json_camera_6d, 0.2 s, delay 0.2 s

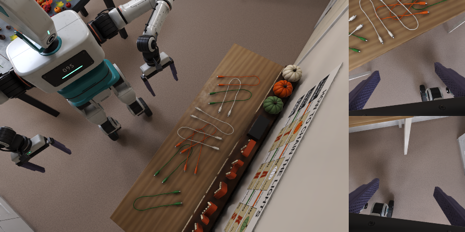R -549 206 942, 24 50 83, -81 58 -12, 128. L -50 -152 1018, 24 51 83, -81 58 -12, 128. Base. Camera 1123, -9 -32 -94
{"right": {"position": [-0.549, 0.206, 0.942], "rotation": [0.544, 0.640, -0.543, -0.805, 0.580, -0.123], "gripper": 0.128}, "left": {"position": [-0.050, -0.152, 1.018], "rotation": [0.540, 0.638, -0.549, -0.808, 0.576, -0.125], "gripper": 0.128}, "base": [0.000, 0.000, 0.000]}

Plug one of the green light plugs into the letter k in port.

{"right": {"position": [-0.548, 0.206, 0.942], "rotation": [0.543, 0.641, -0.542, -0.807, 0.578, -0.124], "gripper": 0.128}, "left": {"position": [-0.049, -0.153, 1.018], "rotation": [0.547, 0.633, -0.548, -0.803, 0.583, -0.128], "gripper": 0.128}, "base": [0.000, 0.000, 0.117]}
